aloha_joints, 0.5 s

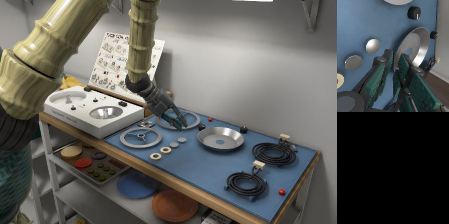R joints 144 16 15 132 -111 -54 58, 648 -293 954, 46 -49 -74, 50 -54 67, 13. Torso joints 615. Base. Camera -146 -884 1444, 71 58 -41, 63 -77 0
[2.509, 0.286, 0.270, 2.301, -1.935, -0.949, 1.014, 0.12, 0.615, 0.000, 0.000, 0.000]

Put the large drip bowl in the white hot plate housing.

[2.456, 0.335, 0.199, 2.264, -2.082, -0.925, 1.022, 0.12, 0.615, 0.000, 0.000, 0.000]
